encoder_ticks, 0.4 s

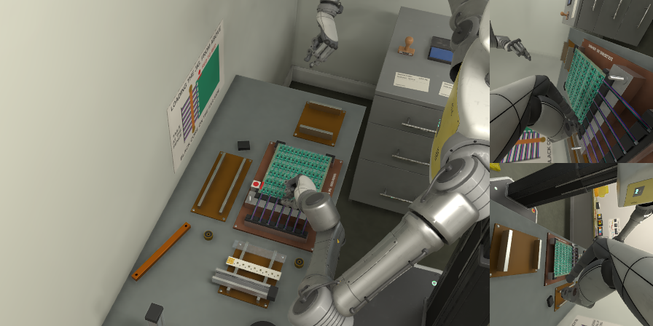R joints 31 87 -45 97 142 -68 -147, 513 -426 211, 48 43 -76, -67 74 0, 3, tips 16 37 135, 17 65 136, 7 47 80, -11 43 71. L joints 40 50 -92 120 -17 -34 21, 472 38 89, 64 -9 -76, 8 100 -6, 0, tips 17 -44 133, 18 -56 136, 7 -48 74, -11 -45 65. Torso joints 821. Base. Camera 318 1043 1465, 17 -62 -77, -96 -28 1
2402,3032,1539,3146,3666,1273,373,3,16,37,135,17,65,136,7,47,80,-11,43,71,2503,2611,1003,3412,1852,1666,2285,0,17,-44,133,18,-56,136,7,-48,74,-11,-45,65,821,0,0,2048

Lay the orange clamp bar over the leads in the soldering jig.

2402,3032,1539,3146,3666,1272,373,3,16,37,135,17,65,136,6,47,79,-11,43,70,2496,2623,1048,3401,1874,1615,2322,12,15,-28,133,17,-74,137,7,-47,79,-11,-44,70,821,0,0,2048
